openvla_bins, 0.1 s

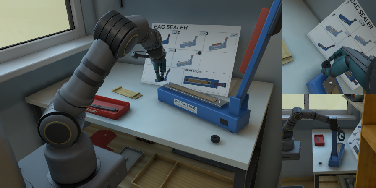R 83 -70 1043, 8 90 43, 41 -42 81, 12, tips 13 23 104, 13 57 105, 5 38 53. Base. Camera 484, -7 -90 -43

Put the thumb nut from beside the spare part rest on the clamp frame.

134 131 122 129 122 126 0 128 128 128 128 128 128 128 128 128 128 128 128
